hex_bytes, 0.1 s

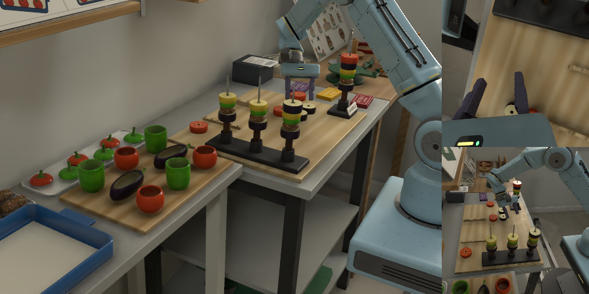R 201 511 1357, -3 81 -59, -100 1 7, 52. Camera 636, 1 45 90, 100 -2 0

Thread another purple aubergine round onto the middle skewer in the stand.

7047CB7C487C819756470
